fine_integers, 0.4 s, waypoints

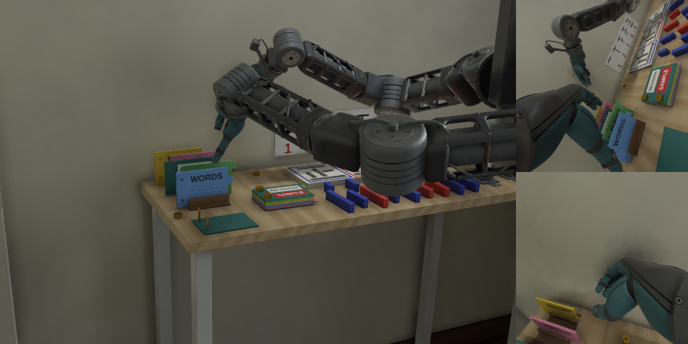R 633 -436 192, 47 20 -86, 38 -93 -1, 22, tips 15 28 125, 24 65 125, 6 65 126, -10 40 66. L 638 -157 170, 36 -31 -88, 21 95 -24, 96, tips 15 12 123, 23 -106 124, 6 -106 125, -10 -40 66. Base. Camera 578 1203 541, -1 -95 -30, -100 1 2
63284,-43634,19175,-28776,-5611,-7855,2233,1497,2785,12453,2381,6495,12546,599,6539,12553,-1011,3997,6619,63777,-15732,17010,2252,27037,-3997,9600,1504,1226,12299,2329,-10555,12428,593,-10614,12531,-1000,-4008,6629,0,0,0

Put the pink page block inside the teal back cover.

62670,-39160,12064,-28615,-6103,-7787,2224,1507,2784,12457,2383,6491,12547,598,6539,12556,-1010,3997,6610,63751,-15736,16853,2252,27047,-3994,9600,1502,1195,12310,2262,-10563,12425,545,-10616,12531,-994,-3995,6650,-6,14,-1
